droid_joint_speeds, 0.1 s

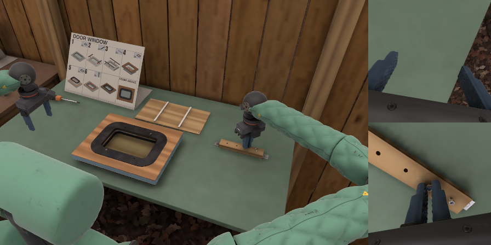R joints 121 65 -123 110 -80 82 4, 710 -431 39, 0 0 -100, 58 -81 0, 8. L joints 112 70 -99 118 -79 96 -55, 642 395 122, 0 0 -100, -98 22 0, 88. Torso joints 490. Base. Camera -175 -299 870, 76 11 -64, 14 -99 1

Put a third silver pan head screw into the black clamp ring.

[0.08, 0.01, 0.08, -0.02, 0.07, 0.14, -0.03, 1.00, 0.00, 0.00, 0.00, 0.00, 0.00, 0.00, 0.00, 0.20, 0.001, 0.000, 0.000, 0.00]
